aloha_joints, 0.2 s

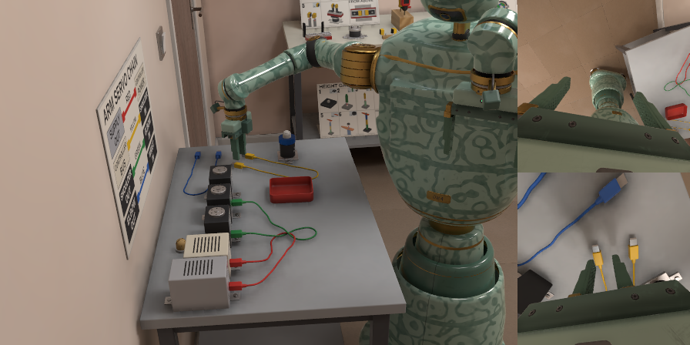R joints 111 137 -110 108 108 -95 86, 125 -625 44, 0 0 -100, -99 -11 0, 30. L joints 145 34 -108 105 161 -109 100, 437 146 348, 0 0 -100, 0 -100 0, 110. Torso joints 258. Base. Camera 1422 344 829, -73 -50 -47, -54 84 -6
[2.536, 0.602, -1.890, 1.834, 2.818, -1.904, 1.739, 1.00, 1.930, 2.388, -1.927, 1.888, 1.878, -1.655, 1.499, 0.27, 0.258, 0.000, 0.000, 0.000]

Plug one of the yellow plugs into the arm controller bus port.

[2.535, 0.601, -1.890, 1.833, 2.817, -1.904, 1.739, 1.00, 1.934, 2.380, -1.940, 1.888, 1.868, -1.645, 1.513, 0.27, 0.258, 0.000, 0.000, 0.000]
